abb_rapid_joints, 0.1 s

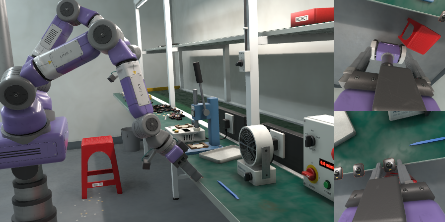R joints 1 56 -35 107 -41 -32 28, 546 -333 13, 64 0 -77, 0 -100 0, 42. L joints -33 35 -17 107 -13 46 29, 427 47 184, 0 0 -100, 0 -100 0, 94. Torso joints 192. Camera 225 -1368 397, 23 96 -16, 97 -24 -6
T_ROB_R: MoveAbsJ [0.7,56.2,-35.4,106.8,-40.8,-31.7,27.6], vmax, fine, tool0;
T_ROB_R: g_MoveTo 41.8;
T_ROB_L: MoveAbsJ [-33.5,34.9,-16.8,107.2,-13.0,46.4,28.6], vmax, fine, tool0;
T_ROB_L: g_MoveTo 94.0;
Set_torso [192.1];

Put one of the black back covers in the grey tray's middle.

T_ROB_R: MoveAbsJ [0.7,56.3,-35.4,106.7,-40.8,-31.7,27.5], vmax, fine, tool0;
T_ROB_R: g_MoveTo 30.8;
